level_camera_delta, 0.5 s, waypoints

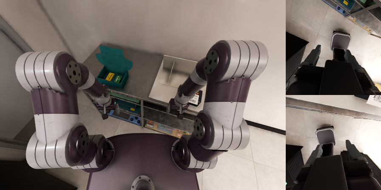R 200 646 297, 0 100 1, 100 0 1, 80. L -201 646 296, 0 100 1, 100 0 0, 80. Base. Head 0 57. Camera 782, 0 84 55, 100 0 0

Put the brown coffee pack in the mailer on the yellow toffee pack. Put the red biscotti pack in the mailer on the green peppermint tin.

R500500500 L500500500 B448347556
